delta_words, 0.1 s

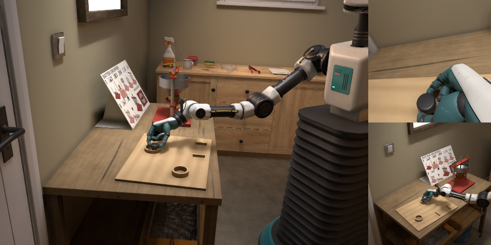R -95 552 1181, -23 67 -71, -95 0 30, 22, tips 15 21 124, 15 71 126, 7 43 75, -10 40 67, -22 39 60. Base. Camera 595, 2 36 93, 100 -5 0

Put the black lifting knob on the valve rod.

R right 0 close 18t500505500i500493499m500500500r500500500l500500500 B500500500
